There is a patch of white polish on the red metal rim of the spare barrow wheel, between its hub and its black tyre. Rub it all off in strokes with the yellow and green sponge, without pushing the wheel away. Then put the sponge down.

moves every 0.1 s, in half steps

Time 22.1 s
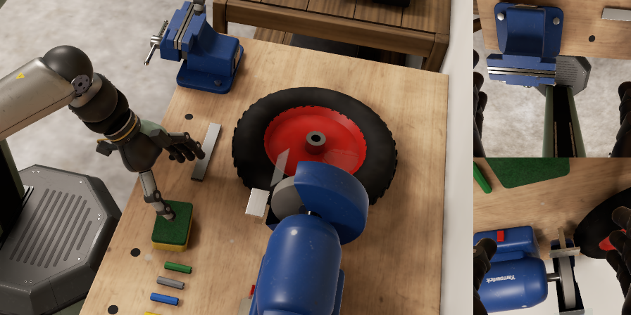C551 R484728420555584494523492597110t500436645i523563647m500563646r477563647e389673378 L494693518500600500477500403126t500576645i523426647m500426647r477426647e452609582

hold
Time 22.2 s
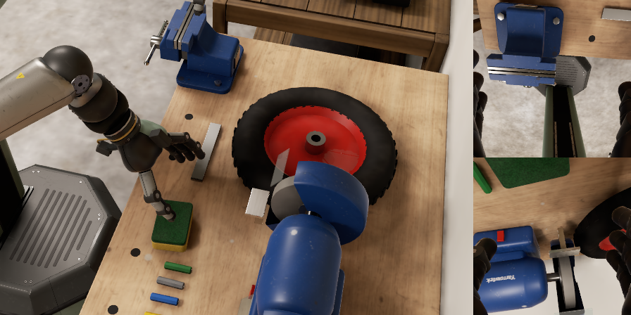C551 R484728420555584494523492597110t500436645i523563647m500563646r477563647e389673378 L494693518500600500477500403126t500576645i523426647m500426647r477426647e452609582

done
